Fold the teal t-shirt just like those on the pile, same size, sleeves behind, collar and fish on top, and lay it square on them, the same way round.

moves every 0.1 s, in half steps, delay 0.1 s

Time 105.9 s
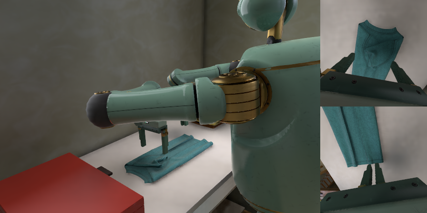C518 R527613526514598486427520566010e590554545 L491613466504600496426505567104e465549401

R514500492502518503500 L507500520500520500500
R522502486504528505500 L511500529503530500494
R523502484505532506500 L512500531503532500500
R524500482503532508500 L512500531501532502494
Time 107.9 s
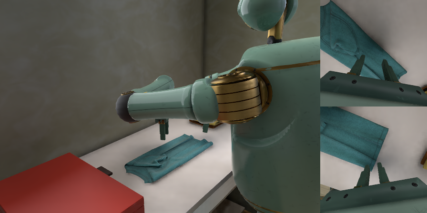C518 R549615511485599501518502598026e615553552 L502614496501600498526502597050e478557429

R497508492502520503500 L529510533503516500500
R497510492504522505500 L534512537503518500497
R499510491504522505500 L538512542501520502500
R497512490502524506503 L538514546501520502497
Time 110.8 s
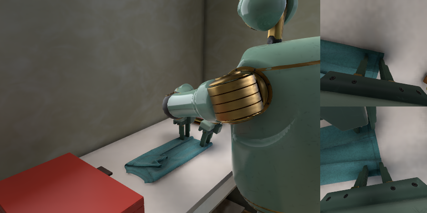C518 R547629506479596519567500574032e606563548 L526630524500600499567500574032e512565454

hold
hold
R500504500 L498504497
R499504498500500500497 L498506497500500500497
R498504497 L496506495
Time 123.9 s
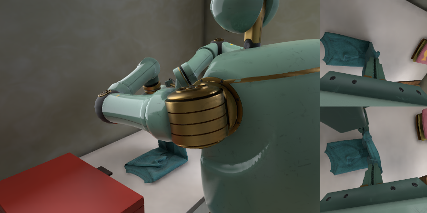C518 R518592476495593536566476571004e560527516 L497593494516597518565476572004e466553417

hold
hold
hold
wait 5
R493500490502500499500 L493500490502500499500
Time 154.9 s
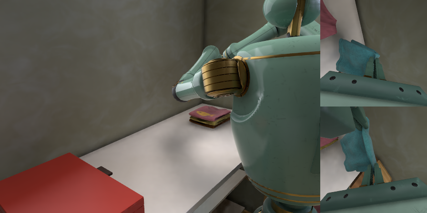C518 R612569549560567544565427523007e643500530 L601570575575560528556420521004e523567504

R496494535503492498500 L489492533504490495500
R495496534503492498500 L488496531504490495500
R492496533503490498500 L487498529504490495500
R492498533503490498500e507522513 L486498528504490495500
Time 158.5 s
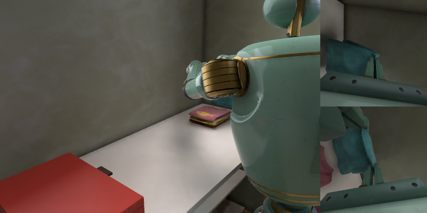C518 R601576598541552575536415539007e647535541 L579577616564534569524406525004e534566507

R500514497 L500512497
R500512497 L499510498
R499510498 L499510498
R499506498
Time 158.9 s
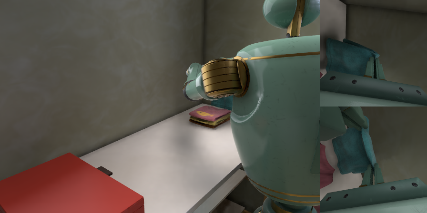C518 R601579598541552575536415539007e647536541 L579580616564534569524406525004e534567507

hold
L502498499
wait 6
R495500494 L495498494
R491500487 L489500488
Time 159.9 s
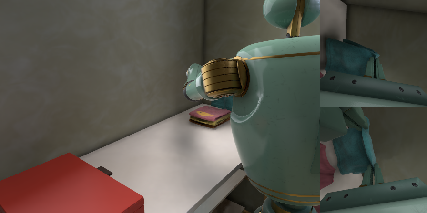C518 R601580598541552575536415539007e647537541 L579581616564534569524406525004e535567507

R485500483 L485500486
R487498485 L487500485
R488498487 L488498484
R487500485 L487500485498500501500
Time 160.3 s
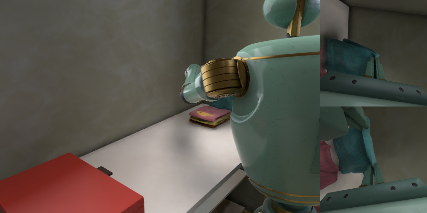C518 R598580595541552575536415539007e645537541 L577581614564534569524406525004e531570505

R487500485498500501500 L487500485
R488498487 L487500485
R488498487 L488500487
R487500485 L488498487
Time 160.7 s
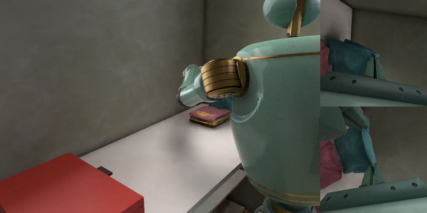C518 R596581593541553574537416539007e643537540 L574581611563535569524406526004e527573502

R487500485 L488498487
R488500487 L487500485
R488500487 L487502485
R487502485 L488502487498500501500
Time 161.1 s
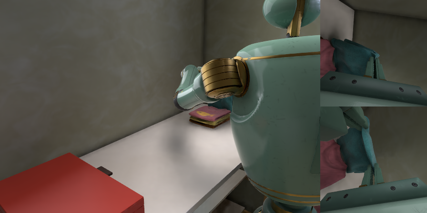C518 R593581590541553574537416539007e640537540 L571581608563535569524406526004e524575500

R488504484498500501500 L488504487
R489506485 L488506484
R489508485 L488508484
R487510485 L488508487
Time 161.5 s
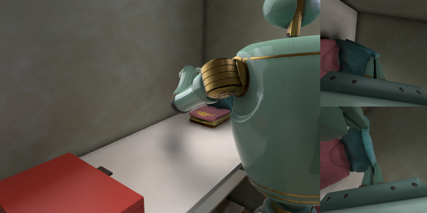C518 R590582587541553574537416540007e637537539 L568583605563536569525407527004e520578498

R487510485 L488508487
R488510484 L487510485
R488510484 L488510484
R488510484498498501500 L489510485
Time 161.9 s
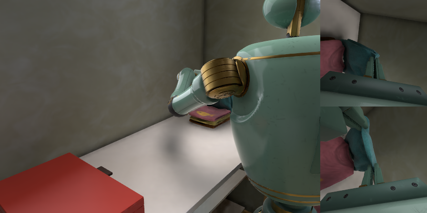C518 R587584584541553574537416540007e634538538 L565585602563536569525407527004e518580495

R489510485 L488510487498500501500
R488510487 L488510487
R487510485 L489510485
R488510484 L488510484
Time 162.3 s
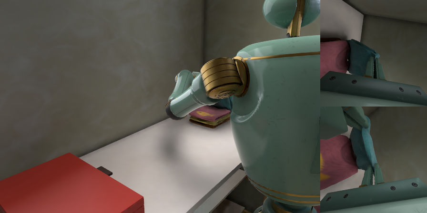C518 R585587582540554574537417541007e632539537 L563587600563537568526407527004e515582493

R489510485 L487510485
R489510485498500501500 L488508487
R493506490 L494506492
hold
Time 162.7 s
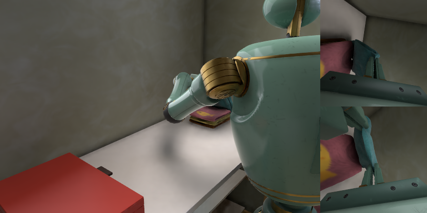C518 R582589579540555574538417541007e630540536 L560590597563537568525407527004e513584490

hold
hold
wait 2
R495500494 L495502494
R492504489 L491504487
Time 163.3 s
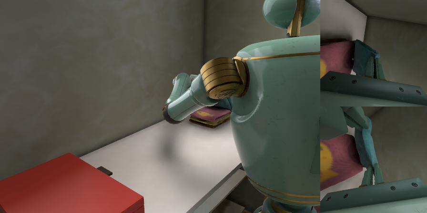C518 R582589578540555574538417541007e629540536 L560590596563537568525407527004e513585489

R489506485 L487506485498500501500
R487506485 L488506487
R488506487 L491506487
R489506485498500501500 L491506487
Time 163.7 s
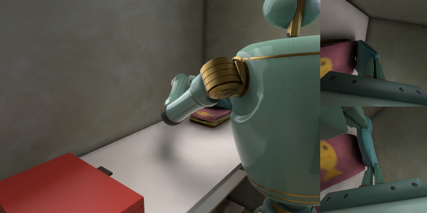C518 R579591576540555574538417541007e627541535 L558591594562538568526408528004e510586487

R489506485 L489504485
R489504485 L488504487
R491506487 L488508487498500501500
R488508487500500503500 L491508487
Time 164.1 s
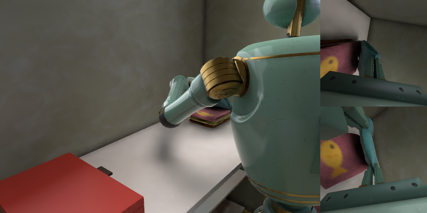C518 R577592573539556573538418542007e624541533 L555593591562538568526408528004e508587484

R488510487 L491508487
R489510485498500501500 L489510488
R491510487 L488512487498500501500
R491512487498500501500 L491512487
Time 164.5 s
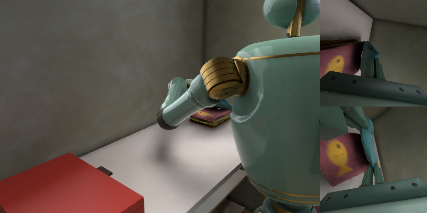C518 R575594571539556573539418542007e622543532 L553595589562539568527408529004e506588482

R489512485 L491510487498500501500
R491512487498500501500 L489512488498500501500
R491512487498500501500 L489512488
R491512487 L491512487498500501500
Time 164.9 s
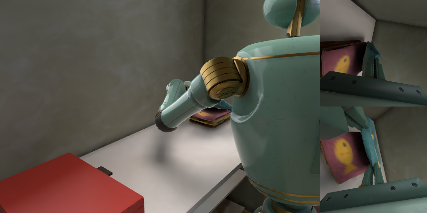C518 R572597568539557572540419543007e620544531 L551598586562541567528409530004e505589479

R491512487498500501500 L491512487
R489512488 L491512487498500501500
R490514490498500501500 L490514490
R493514490 L491514491498500501500
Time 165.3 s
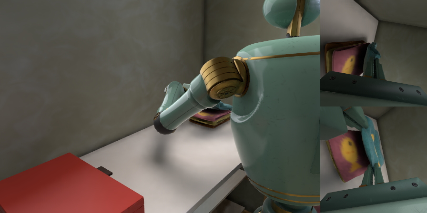C518 R570600566538559571541420544007e618546529 L548600584561542567528409531004e503590477

R493514490500500503500 L493514490
R493512490 L494514492498500501500
R493512490498500501500 L494514492498500501500
R494514492 L493514490
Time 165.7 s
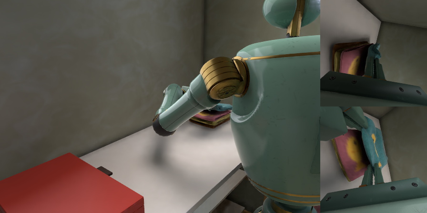C518 R568603564538559571542421544007e616549528 L547604582561543566529410532004e503591475

R493514490497498502500 L493514490498500501500
R493514490 L494514492
R494514492498500501500 L494514492500500503500
R495514494 L494514492
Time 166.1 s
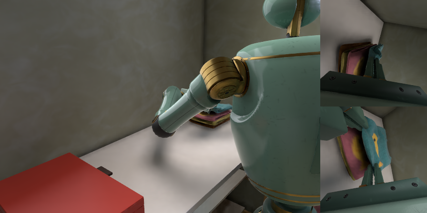C518 R567606562537561570542422546007e615551526 L545607580561544566530410533004e502592473

R495512494498500501500 L495512494498500501500
R496512491 L495512494
R495514494 L495512494498500501500
R495514494500500503500 L495514494498500501500
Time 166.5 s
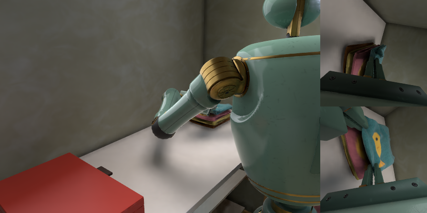C518 R566610561536562570543422546007e614553525 L544610579560546565531411533004e502593472

R495512494 L496514495498500501500
R496512495498500501500 L496512495
L498506497
R500502497
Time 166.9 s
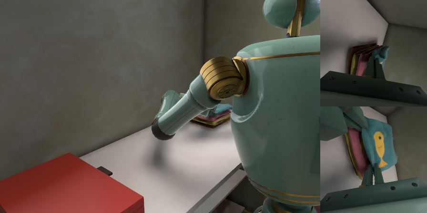C518 R565613560536562569544423547007e613555524 L543613578560547565532412534004e502593471

hold
hold
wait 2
R499500498498500501500 L499500498498500501500
R498500497497500502500 L498500497
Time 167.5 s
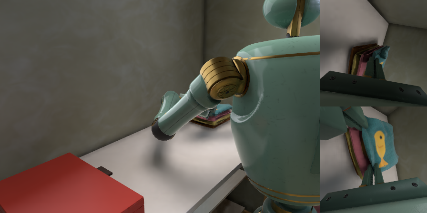C518 R565613560536563569544423547007e613555524 L543613578560547565532412534004e502593471

R495500494 L496500495498500501500
R495500494497500502500 L496500495498500501500
R494502492497500502500 L496502495497500502500
R495502494497500502500 L496502495
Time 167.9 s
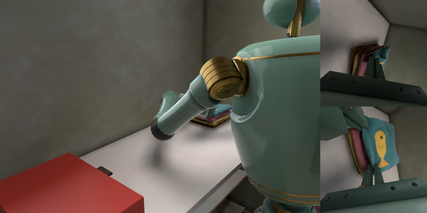C518 R564613559535565568545425548007e613555524 L542614577560548564533412535004e501593470

R495502494498498504500 L496502495500500503500
R495502494498498504500 L496500495498500501500
R499502496497500502500 L498500497498500501500
hold
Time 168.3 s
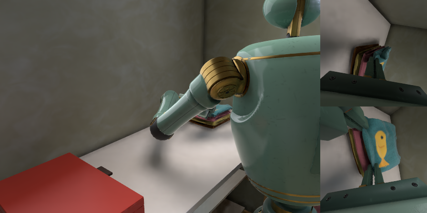C518 R563613558533566567546426549007e613555524 L541614576559550564534413536004e500593470

hold
hold
R504496502500500500513 L504492502500500500516
R506492505 L505486504
R504494502 L505490504
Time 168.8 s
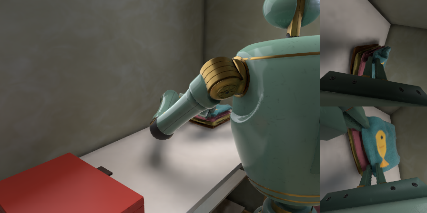C518 R563613558534566567546427550020e613555524 L542613577559549564534413536020e500592470

hold
hold
hold
R498498497497500502500 L496496495497500502500
R494496492495500506500 L493496490494500505500
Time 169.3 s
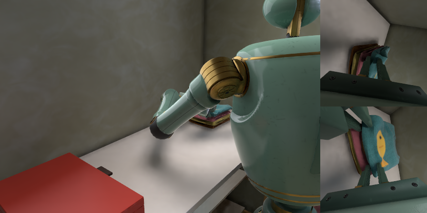C518 R563612559533567567546427550020e614554525 L542613577559550564534413536020e500592471

R492496489493500507500 L492496489493500507500
R491496487492500506500 L492496489493500507500
R490496490492500506500 L490496490493500507500
R490496490493500507500 L490496490492500506500
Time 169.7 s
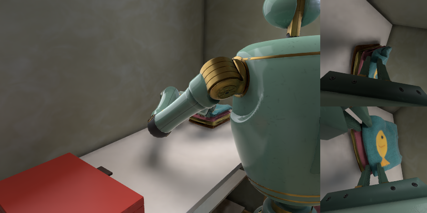C518 R562612557530571563550431553020e614553525 L540612575556555561538417541020e497590471

R492496489493500507500 L492496489492500506500
R492496489493500507500 L491496487495500506500
R492496489492500506500 L491496487495500506500
R492496489492500506500 L492494489492500506500
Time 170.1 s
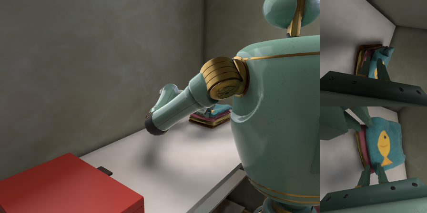C518 R560611555526576559553437557020e615553526 L538611573554561559541421545020e495588470

R492496489491500509500 L490494490492500506500
R492494489493500507500 L493496490495500506500
R495496494 L497498492496502505500
R498498497498500501500
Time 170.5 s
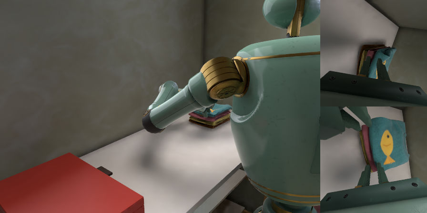C518 R558610552522581555556443560020e616552527 L536610571551566556545425549020e493585471

hold
hold
hold
hold
R501488502498500501509 L501486502498500501509
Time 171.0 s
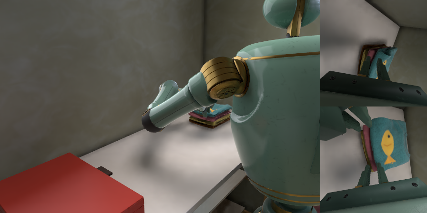C518 R557610552522581554556444561020e616552527 L536610571550567555546426549020e493585471

R502476503497500502518 L504474502495500504518
R504468502496500505500 L504470502494500505500
R506470501496500505508 L504470502494500505509
R504470502495500504500 L504470502495500504500
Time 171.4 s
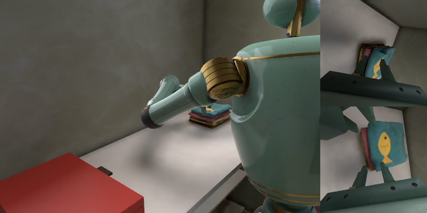C518 R558606553520583553558447562046e618550528 L537606571549570552548429551047e492582473

R504470505495500504509 L504470502496500505508
R505470504495500504500 L504470502495500506500
R504470502495500504507 L505470504494500505507
R509476506497500502500 L506474505495500504500
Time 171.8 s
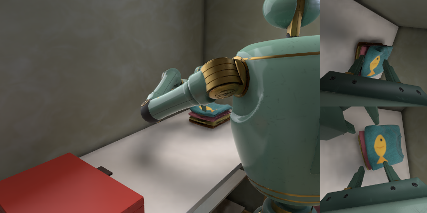C518 R559599553517585550559451564062e620546531 L537599572546574550550432554062e492578477

R515480507497500502509 L509480506496500505510
R520480510498500504500 L513482508496500505500
R524478512496500505512 L516480508494500505511
R527476513495500504500e535494517 L516476508492500506500
